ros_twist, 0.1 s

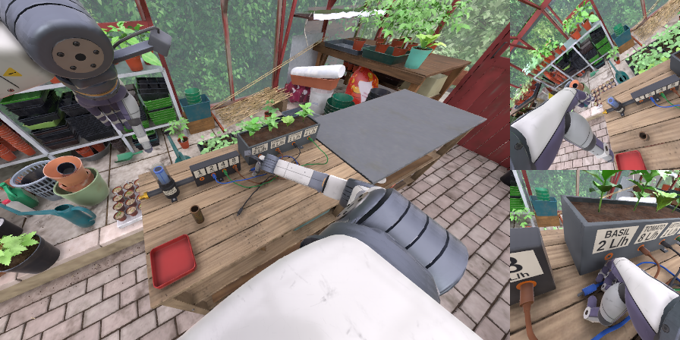R 577 -434 797, 35 24 -91, 56 -83 0, 17, tips 18 24 106, 17 69 108, 6 43 74, -10 40 66, -21 39 59. L 519 -51 1228, 0 0 -100, -100 0 0, 96, tips 15 12 123, 21 -106 124, 4 -106 125, -13 -107 122, -28 -104 102. Base. Camera 112 -50 1452, 52 -43 -74, -63 -77 0

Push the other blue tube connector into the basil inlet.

right_twist: {linear: {x: -0.032, y: -0.001, z: 0.000}, angular: {x: -0.02, y: 0.00, z: 0.69}}
right_gripper: {position: 0.015}
right_thumb: {thumb_x: 0.002, thumb_y: 0.023, thumb_z: -0.003}
right_index: {index_x: 0.006, index_y: -0.016, index_z: -0.001}
right_middle: {middle_x: 0.000, middle_y: 0.000, middle_z: 0.000}
right_ring: {ring_x: 0.000, ring_y: 0.000, ring_z: 0.000}
right_little: {little_x: 0.000, little_y: 0.000, little_z: 0.000}
left_twist: {linear: {x: 0.000, y: 0.000, z: 0.000}, angular: {x: 0.00, y: 0.00, z: 0.00}}
left_gripper: {position: 0.096}
left_thumb: {thumb_x: 0.000, thumb_y: 0.000, thumb_z: 0.000}
left_index: {index_x: 0.000, index_y: 0.000, index_z: 0.000}
left_middle: {middle_x: 0.000, middle_y: 0.000, middle_z: 0.000}
left_ring: {ring_x: 0.000, ring_y: 0.000, ring_z: 0.000}
left_little: {little_x: 0.000, little_y: 0.000, little_z: 0.000}
cmd_vel: {linear: {x: 0.000, y: 0.000}, angular: {z: 0.00}}
